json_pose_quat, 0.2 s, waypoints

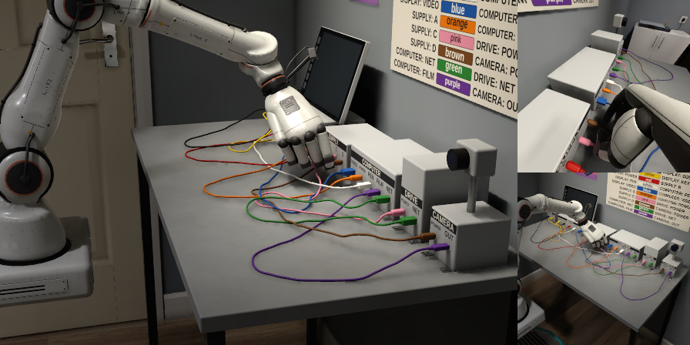R 713 -13 835, 41 14 -90, 2 -99 -14, 4, tips 25 48 155, 25 86 157, 9 61 105, -14 57 94, -30 55 85. Base. Camera 194 -1503 1327, 23 92 -31, 97 -24 -1
{"arm": {"position": [0.713, -0.013, 0.835], "rotation": [0.072, -0.975, 0.005, -0.211], "gripper": 0.004, "thumb": [0.025, 0.048, 0.155], "index": [0.025, 0.086, 0.157], "middle": [0.009, 0.061, 0.105], "ring": [-0.014, 0.057, 0.094], "little": [-0.030, 0.055, 0.085]}, "base": [0.000, 0.000, 0.000]}

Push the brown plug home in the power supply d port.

{"arm": {"position": [0.716, -0.011, 0.829], "rotation": [0.109, -0.971, -0.002, -0.215], "thumb": [0.025, 0.049, 0.155], "ring": [-0.014, 0.056, 0.093]}}
